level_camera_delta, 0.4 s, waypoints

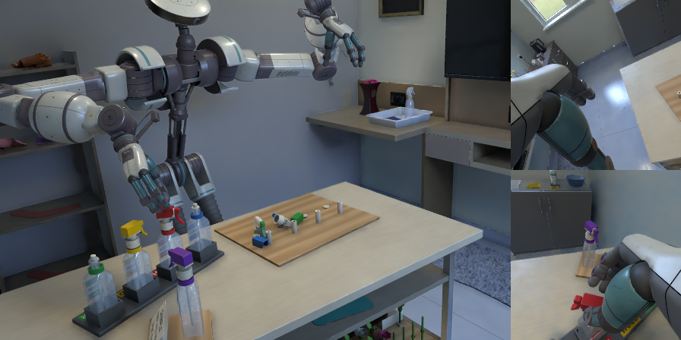R -282 429 1131, 43 90 0, -1 1 -100, 34, tips 21 31 153, 34 85 155, 9 86 154. L 300 188 1769, 0 100 0, -68 0 73, 119, tips 21 14 152, 30 -130 154, 6 -130 154. Base. Camera 656, -3 31 95, 100 9 0

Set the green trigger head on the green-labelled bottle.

R524476520500478505502t500498500i500501500m500501500 L500500500 B500500500
